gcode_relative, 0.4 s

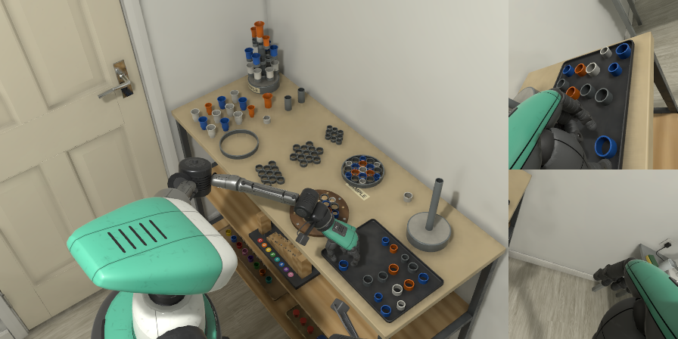R 454 -229 262, 0 0 -100, 100 0 0, 96, tips 15 -12 123, 21 106 124, 4 106 125, -13 107 122, -28 104 102. L 516 212 39, 3 -2 -100, -82 57 -4, 25, tips 15 -19 124, 15 -74 126, 6 -43 74, -10 -41 66, -21 -39 60. Base. Camera 154 -680 1395, 11 69 -71, 97 -23 -8

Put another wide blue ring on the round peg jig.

T2 G91 G1 X0.3 Y0.2 Z-10.4 A-0.1 B0.5 C-0.1 S11.0
T2 M100 (thumb) 0.1 -7.8 -0.2
T2 M100 (index) 0.1 7.1 0.1
